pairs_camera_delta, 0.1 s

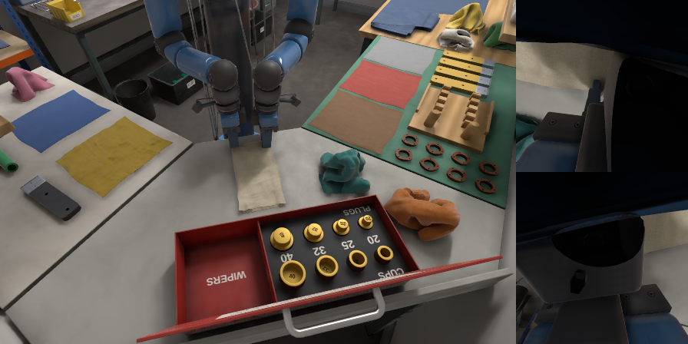R -75 -92 862, 6 70 72, 13 71 -70, 2. L 25 -94 871, 0 69 72, -14 -71 69, 11. Base. Camera 625, -2 -64 -77

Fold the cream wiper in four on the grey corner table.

R: position x=+0 y=+2 z=+3 rotation rx=+0.4 ry=-0.1 rz=+0.1 grip=-2 | L: position x=+1 y=+3 z=-1 rotation rx=-0.7 ry=+0.0 rz=+0.0 grip=-3 | base forward=+0 left=+0 turn_left=+0.0
